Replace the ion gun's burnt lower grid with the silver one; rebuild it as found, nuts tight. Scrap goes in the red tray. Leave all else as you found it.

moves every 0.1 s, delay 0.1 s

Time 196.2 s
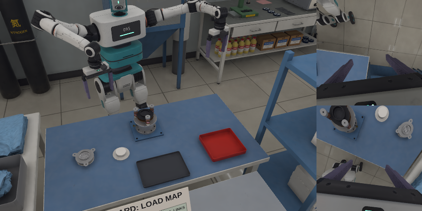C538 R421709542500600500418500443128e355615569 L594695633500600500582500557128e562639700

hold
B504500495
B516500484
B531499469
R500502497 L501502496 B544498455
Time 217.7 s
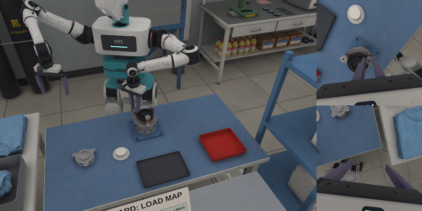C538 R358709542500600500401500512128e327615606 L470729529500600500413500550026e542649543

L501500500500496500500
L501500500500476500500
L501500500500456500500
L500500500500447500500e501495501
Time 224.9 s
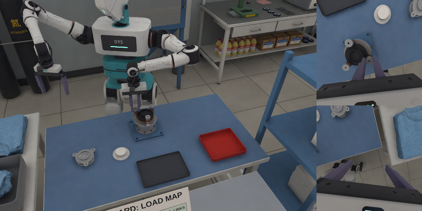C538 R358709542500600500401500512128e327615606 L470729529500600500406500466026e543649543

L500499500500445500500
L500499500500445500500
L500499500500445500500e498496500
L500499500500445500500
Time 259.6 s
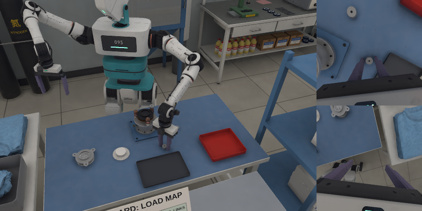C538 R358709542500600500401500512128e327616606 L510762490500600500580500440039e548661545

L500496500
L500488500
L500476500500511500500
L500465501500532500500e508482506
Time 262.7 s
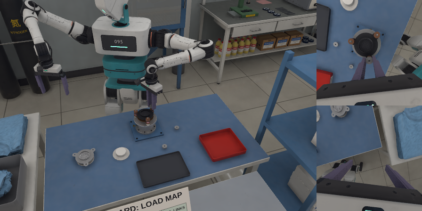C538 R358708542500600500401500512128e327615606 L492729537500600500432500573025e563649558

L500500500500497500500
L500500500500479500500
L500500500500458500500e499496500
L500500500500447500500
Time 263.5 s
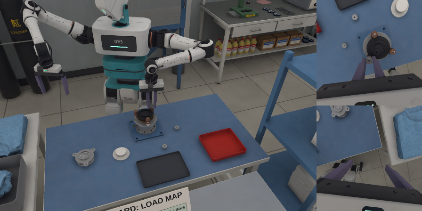C538 R358709542500600500401500512128e327615606 L492729537500600500406500466025e563648558

L500500500500445500500
L500500500500445500500e498499499
L500500500500445500500
L500500500500446500500
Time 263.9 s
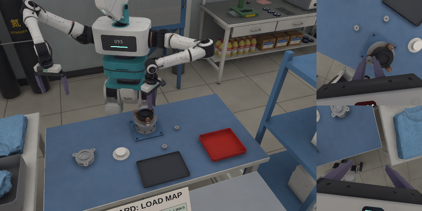C538 R358708542500600500401500512128e327615606 L492729537500600500462500407025e563648558

L500500500500446500500e499497500
L500500500500445500500
L500500500500445500500
L500500500500445500500e500498500
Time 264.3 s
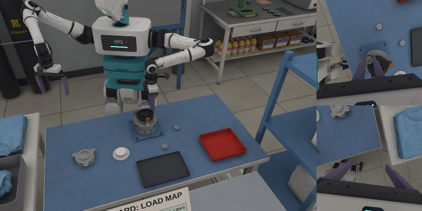C538 R358709542500600500401500512128e327615606 L492729537500600500543500410025e563647558

L500500500500445500500
L500500500500445500500
L500500500500445500500e500498500
L500500500500445500500
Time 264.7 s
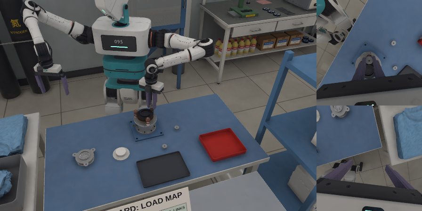C538 R358708542500600500401500512128e327615606 L492729537500600500596500472025e563646558

L500500500500445500500
L500500500500445500500e500498500
L500500500500445500500
L500500500500445501500
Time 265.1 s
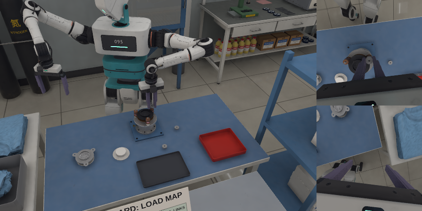C538 R358708542500600500401500512128e327615606 L492729537500600500585500552025e562646558

L500500500500445501500e500498501
L500500500500446500500
L500500500500448500500
L500500500500466500500
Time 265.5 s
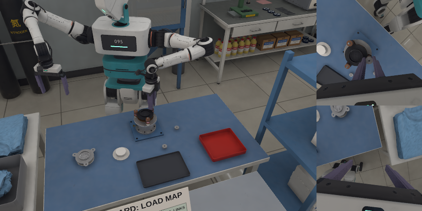C538 R358708542500600500401500512128e327615606 L492729537500600500520500598025e563646558

L500500500500488500500
L500500500500498500500
hold
L500500500500500500511
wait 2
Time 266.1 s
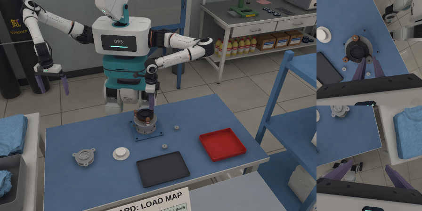C538 R358709542500600500401500512128e327615606 L492729537500600500509500600025e563646558

hold
L500500500500502500500
L500500500500521500500
L500500500500543500500e499498500
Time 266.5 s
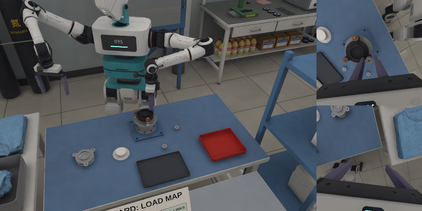C538 R358708542500600500401500512128e327615606 L492729537500600500515500599036e563646558

L500500500500553500500
L499500500500554500500
L500500500500554500500e500501500
L500500500500555500500
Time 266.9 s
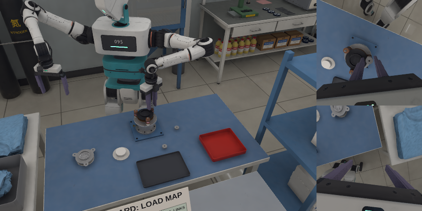C538 R358708542500600500401500512128e327615606 L492729537500600500580500559036e563646558

L500500500500555500500
L500500500500555500500e500500500
L500500500500555500500
L500500500500555500500
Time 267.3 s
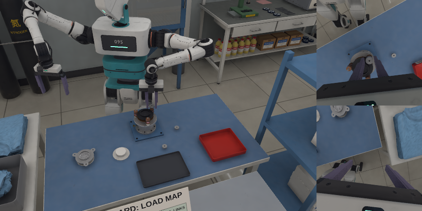C538 R358708542500600500401500512128e327615606 L492729537500600500598500480036e563647558

L501500500500554500500e499499500
L500500500500554500500
L500500500500555500500
L500500500499555500500
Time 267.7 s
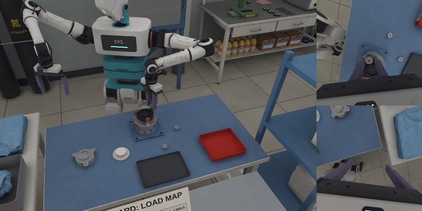C538 R358708542500600500401500512128e327615606 L492729537500600500551501414036e563647558

L500500500499555500500e500500500
L500500500500555500500
L500500500500555500500
L500500500500554500500e500500500
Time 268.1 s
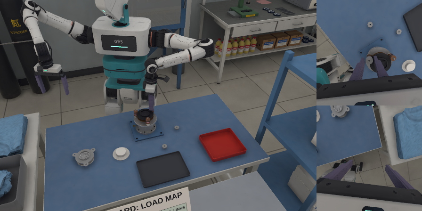C538 R358708542500600500401500512128e327615606 L492729537500600500470500405036e563648558

L500500500499554500500
L500500500499555500500
L500500500500555500500e498500499
L500500500500555500500
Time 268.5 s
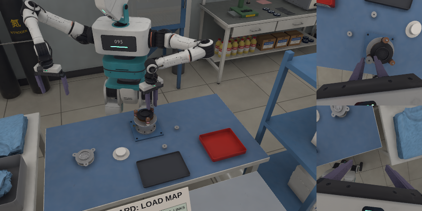C538 R358709542500600500401500512128e327615606 L492729537500600500409500459036e563648558

L500500500500555500500
L500501500500552500500e500500500
L500500500500534500500
hold
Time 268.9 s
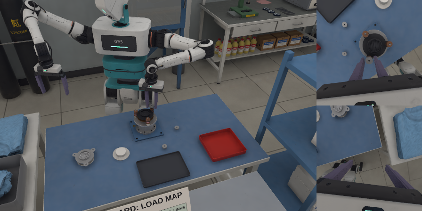C538 R358709542500600500401500512128e327615606 L492729537500600500406500534036e563648558

L500500500
L500500500500500500500
hold
L500500500500500500464
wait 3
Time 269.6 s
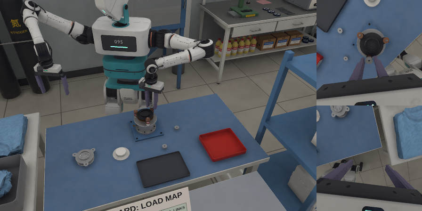C538 R358708542500600500401500512128e327615606 L492729537500600500408500539036e563648558

hold
hold
L500500500500497500500
L500500500500479500500
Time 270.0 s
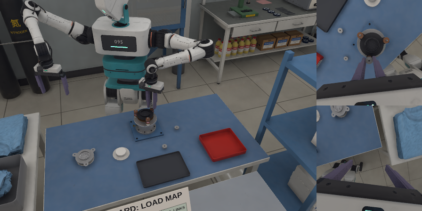C538 R358708542500600500401500512128e327615606 L492729537500600500407500537026e563648558

L500500500500458500500
L500500500500447500500e500498500
L500500500500445500500
L500500500500445500500
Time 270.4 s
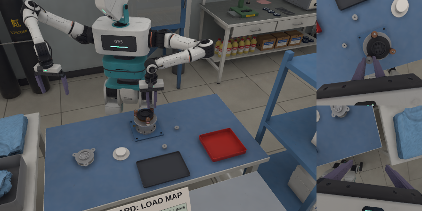C538 R358708542500600500401500512128e327615606 L492729537500600500406500466026e563648558

L500500500500445500500e499497500
L500500500500446500500
L500500500500446500500
L500500500500445500500
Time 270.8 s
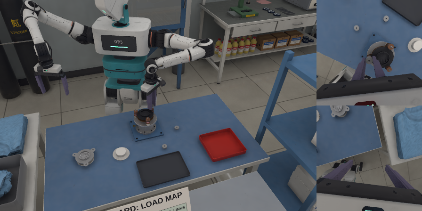C538 R358709542500600500401500512128e327615606 L492729537500600500462500408026e563648558

L500500500500445500500e500498500
L500500500500445500500
L500500500500445500500
L500500500500445500500e499497500
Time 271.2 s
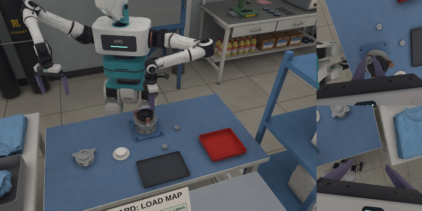C538 R358708542500600500401500512128e327615606 L492729537500600500543500410026e563648558

L500500500500445500500
L500500500500445500500
L500500500500445500500
L500500501500445500500e499497500
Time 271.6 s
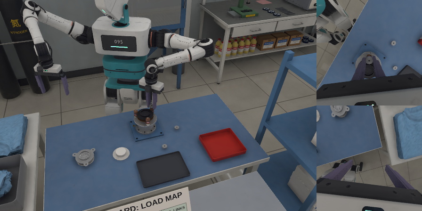C538 R358708542500600500401500512128e327615606 L492729537500600500596500472026e563647558

L500500501500445500500
L500500501500446500500
L500500501500446500500e499498500
L500500501500445500500
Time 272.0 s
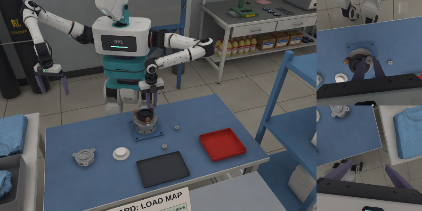C538 R358709542500600500401500512128e327615606 L492729537500600500585500552026e563646558

L500500500500445500500
L499500500500445500500e499498499
L499500500500448500500
L499500500500466500500
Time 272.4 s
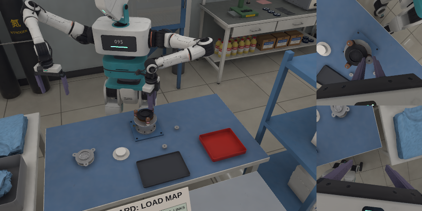C538 R358708542500600500401500512128e327615606 L492729537500600500520500598026e562645558

L499500500500487500500
hold
hold
L499500500500501500510
hold
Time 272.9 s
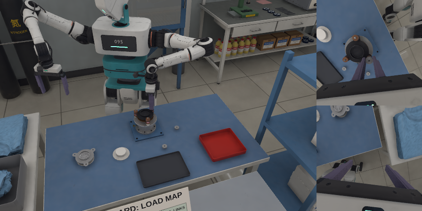C538 R358708542500600500401500512128e327615606 L492729537500600500509500600026e562646558

hold
hold
L500500500500503500500
L501500500500521500500
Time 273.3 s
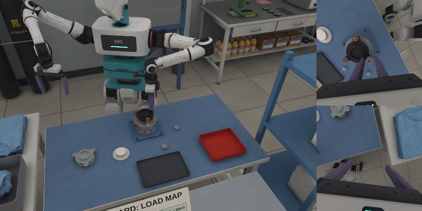C538 R358709542500600500401500512128e327615606 L492729537500600500511500599036e562646558

L501500500500542500500e501499501
L500500500500552500500
L499500500500555500500
L500500500500555500500e500500500
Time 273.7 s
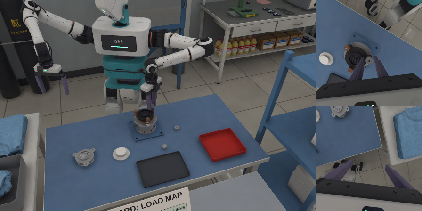C538 R358708542500600500401500512128e327615606 L492729537500600500574500567036e563646558

L500500500500555500500
L500500500500555500500
L500500500500555500500
L501500499500554500500e499499500
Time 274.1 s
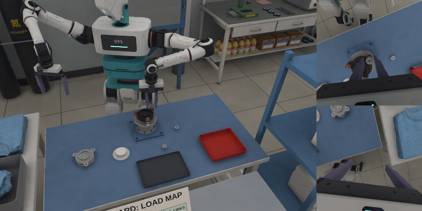C538 R358709542500600500401500512128e327615606 L492729537500600500599500490036e563647558

L500500500500554500500
L500500500500555500500
L500500500500555499500e500500499
L500500500499555500500
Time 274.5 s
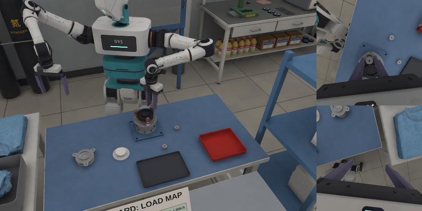C538 R358709542500600500401500512128e327615606 L492729537500600500559500420036e563647558

L500500500500555500500
L501500500500555500500e499498500
L500500500500555500500
L499500500500554500500
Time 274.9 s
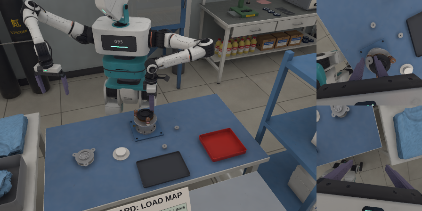C538 R358708542500600500401500512128e327615606 L492729537500600500480500402036e563647558

L500500500500554500500
L500500500499555500500e499499500
L500500500499555500500
L500500500500555500500
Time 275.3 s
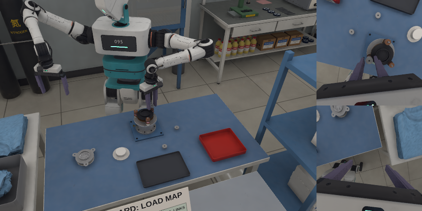C538 R358709542500600500401500512128e327615606 L492729537500600500414500449036e563647558

L500500500500555500500
L500500500500555500500e500500500
L500500500500552500500
L500500500500533500500
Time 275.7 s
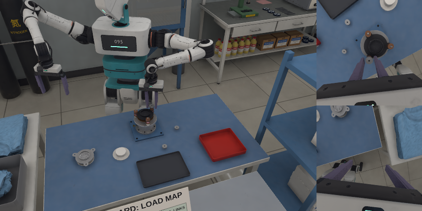C538 R358708542500600500401500512128e327615606 L492729537500600500404500529036e563648558

L500500500500512500500
L500500500
hold
L500500500500500500463
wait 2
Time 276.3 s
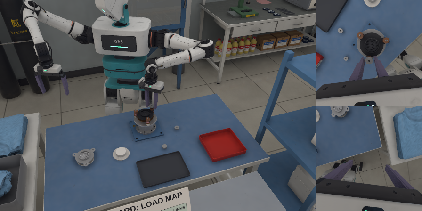C538 R358709542500600500401500512128e327615606 L492729537500600500408500539036e563648558

hold
hold
hold
L500500500500497500500
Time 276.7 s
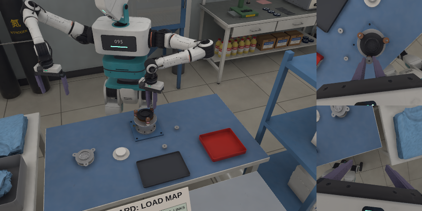C538 R358708542500600500401500512128e327615606 L492729537500600500408500539026e563648558

L500500500500479500500
L500500500500458500500e499496500
L500500500500447500500
L500500500500445500500
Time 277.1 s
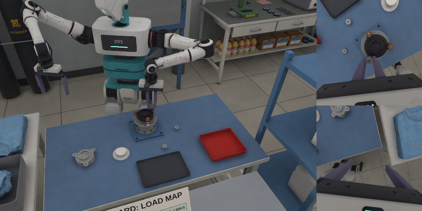C538 R358709542500600500401500512128e327615606 L492729537500600500401500487026e563648558

L500500500500445500500
L500500500500445500500e500498500
L500500500500445500500
L500500500500446500500
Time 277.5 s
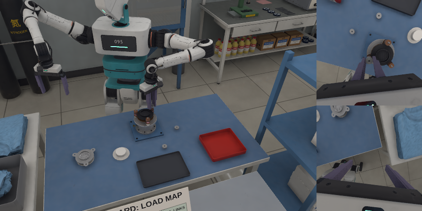C538 R358708542500600500401500512128e327615606 L492729537500600500444500417026e563648558

L500500500500446500500e500499500
L500500500500445500500
L500500500500445500500e501497501
L500500500500445500500
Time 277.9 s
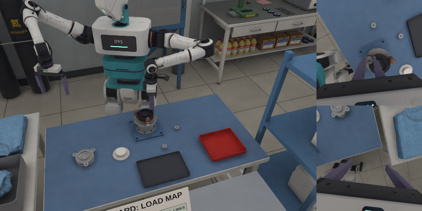C538 R358709542500600500401500512128e327615606 L492729537500600500523500403026e563647558

L500500500500445500500
L500500500500445500500e499497500
L500500500500445500500
L500500500500445500500
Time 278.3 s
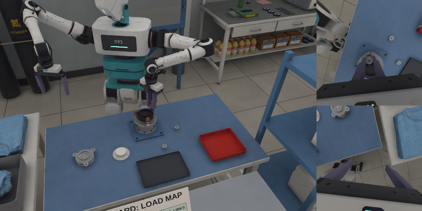C538 R358708542500600500401500512128e327615606 L492729537500600500588500452026e563646558

L500500500500445500500
L500500500500445500500e499497500
L500500500500445500500
L500500500500445500500
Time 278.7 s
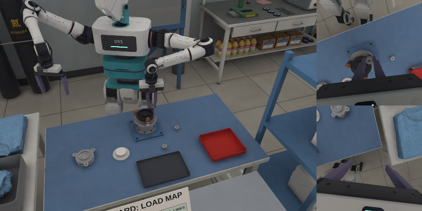C538 R358708542500600500401500512128e327615606 L492729537500600500594500534026e563646558

L500500500500446500500
L500500500500446500500e499497500
L500500500500445500500
L500500500500447500500
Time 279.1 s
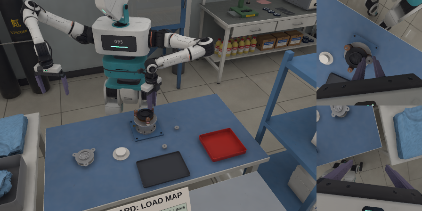C538 R358709542500600500401500512128e327615606 L492729537500600500539500592026e563646558

L500500500500466500500
L500500500500488500500
hold
hold
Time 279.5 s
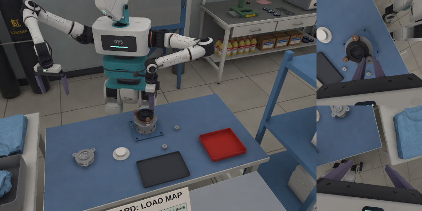C538 R358708542500600500401500512128e327615606 L492729537500600500509500600026e563646558

L500500500500500500510
hold
hold
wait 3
L500500500500510500500
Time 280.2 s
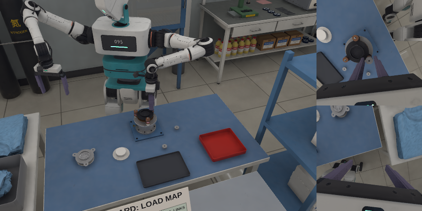C538 R358708542500600500401500512128e327615606 L492729537500600500509500600036e563646558

L500500500500532500500e499496500
L500500500500549500500
L500500500500554500500
L500500500500555500500
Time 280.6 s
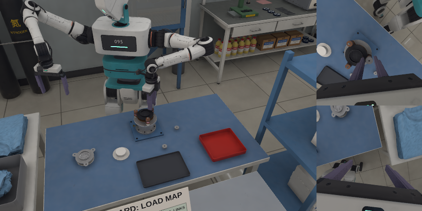C538 R358708542500600500401500512128e327615606 L492729537500600500558500581036e563646558

L500500500500555500500e498500499
L500500500500555500500
L500500500500555500500
L500500500500554500500
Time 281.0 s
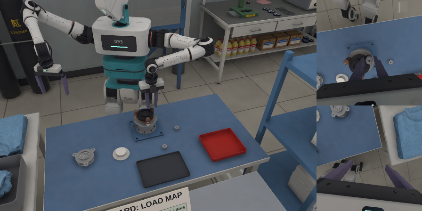C538 R358709542500600500401500512128e327615606 L492729537499600500599501511036e563647558

L500500500500554499500e498499498
L500500500500555500500
L500500500500555500500
L501500500499555500500e500498501
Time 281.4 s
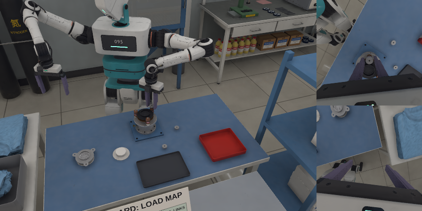C538 R358709542500600500401500512128e327615606 L492729537500600500575501434036e563647558

L500500500499555500500
L500500500500555500500
L500500500500554500500
L500500500500554500500e498499499
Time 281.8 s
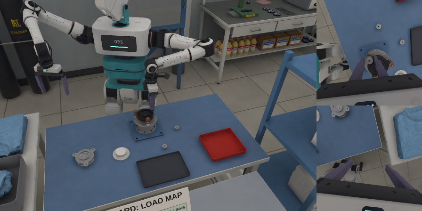C538 R358709542500600500401500512128e327615606 L492729537500600500500500400036e563648558

L500500500500555500500
L500500500500555500500
L500500500500555500500
L500500500499555500500e499498500
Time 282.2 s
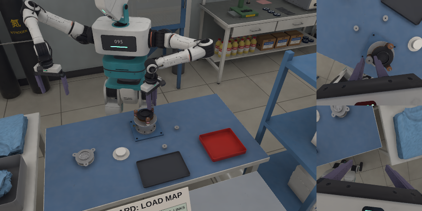C538 R358708542500600500401500512128e327615606 L492729537500600500426500433036e563648558

L500500500499554500500
L500500500500544500500
L500500500500523500500
L500500499500506500500
